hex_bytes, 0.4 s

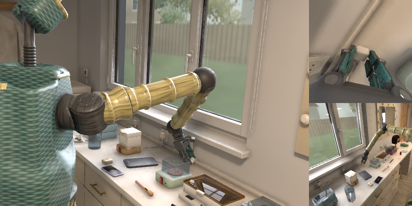R 239 711 1796, 44 88 19, -48 41 -77, 39. Camera 778, 1 21 98, 100 -5 0

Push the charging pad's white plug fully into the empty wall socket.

6866F47ADA17958335CD9
